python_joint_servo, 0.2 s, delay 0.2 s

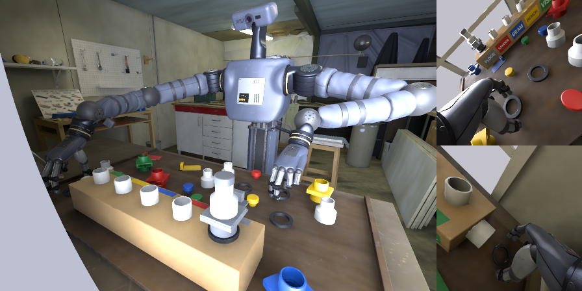R joints 74 37 -77 55 -109 47 -169, 741 -298 43, 2 0 -100, 98 17 2, 77, tips 15 1 124, 24 93 126, 6 93 125, -10 41 66, -21 39 60. L joints 61 72 -86 134 32 -60 67, 429 236 26, 2 -1 -100, -99 17 -2, 60, tips 15 -9 125, 24 -84 125, 6 -84 125, -10 -40 66, -21 -39 59. Torso joints 659. Base. Camera 972 344 321, -82 -49 -29, -51 86 0
right.servo_j([1.286, 0.639, -1.340, 0.964, -1.904, 0.829, -2.958])
right.gripper.move(0.077)
right.move_thumb(0.015, 0.001, 0.124)
right.move_index(0.024, 0.093, 0.126)
right.move_middle(0.006, 0.093, 0.125)
right.move_ring(-0.010, 0.041, 0.066)
right.move_little(-0.021, 0.039, 0.060)
left.servo_j([1.067, 1.264, -1.498, 2.344, 0.564, -1.046, 1.163])
left.gripper.move(0.060)
left.move_thumb(0.015, -0.009, 0.125)
left.move_index(0.024, -0.084, 0.125)
left.move_middle(0.006, -0.084, 0.125)
left.move_ring(-0.010, -0.040, 0.066)
left.move_little(-0.021, -0.039, 0.059)
torso.move(0.659)
base.move(0.000, 0.000, 0.000)

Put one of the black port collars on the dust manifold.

right.move_middle(0.007, 0.092, 0.125)
right.move_little(-0.021, 0.039, 0.059)
left.servo_j([1.060, 1.262, -1.497, 2.341, 0.558, -1.044, 1.165])
left.gripper.move(0.064)
left.move_thumb(0.015, -0.007, 0.125)
left.move_index(0.024, -0.086, 0.125)
left.move_middle(0.006, -0.086, 0.125)
left.move_little(-0.021, -0.039, 0.060)
